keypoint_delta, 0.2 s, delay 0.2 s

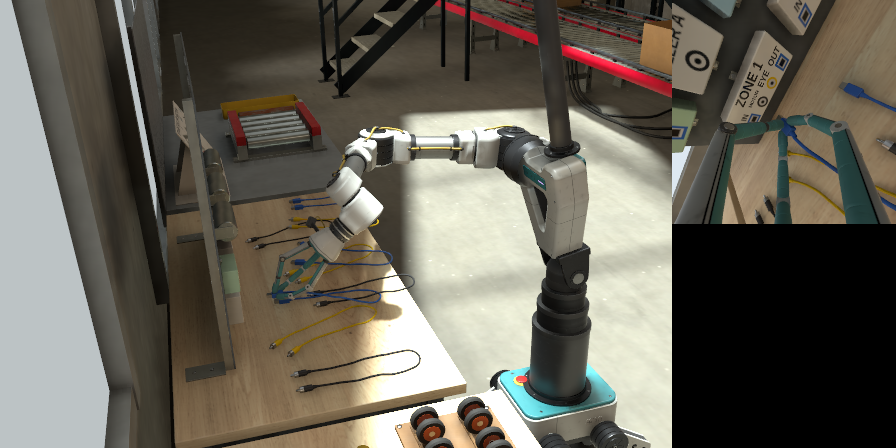R -200 889 1510, -75 65 -14, 64 76 12, 8, tips 0 -7 198, 13 4 199, -11 4 199. Base. Camera 986, -3 43 90, 100 7 0

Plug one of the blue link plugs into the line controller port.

R491416433501497493489486492t500506498i483494494m517493494 B500500500
